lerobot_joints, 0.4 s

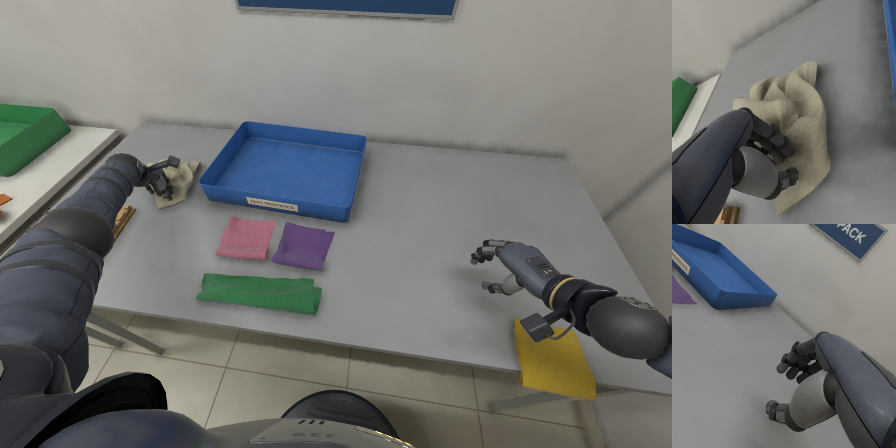R joints 68 84 -101 135 5 -28 78, 432 -235 150, 28 21 -94, 87 35 34, 36, tips 15 22 125, 21 72 125, 4 72 125, -13 73 122, -28 75 109. L joints 56 43 -47 20 61 -36 7, 629 646 17, 1 1 -100, -84 -55 -1, 12, tips 15 -33 124, 21 -60 126, 4 -60 125, -13 -61 122, -28 -63 110. Torso joints 788. Base. Head 10 52. Camera 123 12 642, 61 11 -79, 17 -98 0
{"right_j1.pos": 67.9, "right_j2.pos": 84.4, "right_j3.pos": -100.9, "right_j4.pos": 135.0, "right_j5.pos": 5.3, "right_j6.pos": -28.5, "right_j7.pos": 77.7, "right_grip.pos": 37, "right_thumb_x.pos": 15.0, "right_thumb_y.pos": 21.6, "right_thumb_z.pos": 124.6, "right_index_x.pos": 21.3, "right_index_y.pos": 72.0, "right_index_z.pos": 125.3, "right_middle_x.pos": 3.9, "right_middle_y.pos": 72.3, "right_middle_z.pos": 125.2, "right_ring_x.pos": -12.6, "right_ring_y.pos": 72.8, "right_ring_z.pos": 121.9, "right_little_x.pos": -27.7, "right_little_y.pos": 75.0, "right_little_z.pos": 109.2, "left_j1.pos": 55.6, "left_j2.pos": 43.4, "left_j3.pos": -46.7, "left_j4.pos": 19.8, "left_j5.pos": 60.7, "left_j6.pos": -35.5, "left_j7.pos": 6.7, "left_grip.pos": 13, "left_thumb_x.pos": 15.1, "left_thumb_y.pos": -32.9, "left_thumb_z.pos": 124.4, "left_index_x.pos": 21.0, "left_index_y.pos": -60.0, "left_index_z.pos": 125.7, "left_middle_x.pos": 4.1, "left_middle_y.pos": -60.2, "left_middle_z.pos": 125.5, "left_ring_x.pos": -12.5, "left_ring_y.pos": -60.5, "left_ring_z.pos": 121.9, "left_little_x.pos": -27.6, "left_little_y.pos": -62.5, "left_little_z.pos": 109.6, "t1.pos": 787.9, "forward.pos": 0.0, "left.pos": 0.0, "turn_left.pos": 0.0, "pan.pos": 10.0, "tilt.pos": 52.1}

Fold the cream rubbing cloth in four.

{"right_j1.pos": 68.0, "right_j2.pos": 84.3, "right_j3.pos": -100.9, "right_j4.pos": 135.1, "right_j5.pos": 5.4, "right_j6.pos": -28.6, "right_j7.pos": 77.6, "right_grip.pos": 37, "right_thumb_x.pos": 15.1, "right_thumb_y.pos": 21.9, "right_thumb_z.pos": 123.9, "right_index_x.pos": 21.2, "right_index_y.pos": 72.1, "right_index_z.pos": 125.2, "right_middle_x.pos": 4.1, "right_middle_y.pos": 71.7, "right_middle_z.pos": 125.1, "right_ring_x.pos": -12.6, "right_ring_y.pos": 73.2, "right_ring_z.pos": 122.0, "right_little_x.pos": -27.6, "right_little_y.pos": 75.6, "right_little_z.pos": 109.2, "left_j1.pos": 48.7, "left_j2.pos": 49.9, "left_j3.pos": -47.9, "left_j4.pos": 35.0, "left_j5.pos": 56.9, "left_j6.pos": -37.6, "left_j7.pos": 18.7, "left_grip.pos": 13, "left_thumb_x.pos": 15.1, "left_thumb_y.pos": -33.1, "left_thumb_z.pos": 123.6, "left_index_x.pos": 21.0, "left_index_y.pos": -60.5, "left_index_z.pos": 126.0, "left_middle_x.pos": 4.1, "left_middle_y.pos": -60.6, "left_middle_z.pos": 125.8, "left_ring_x.pos": -12.5, "left_ring_y.pos": -60.6, "left_ring_z.pos": 121.9, "left_little_x.pos": -27.5, "left_little_y.pos": -62.6, "left_little_z.pos": 109.6, "t1.pos": 787.7, "forward.pos": 0.0, "left.pos": 0.0, "turn_left.pos": 0.0, "pan.pos": 10.1, "tilt.pos": 52.1}
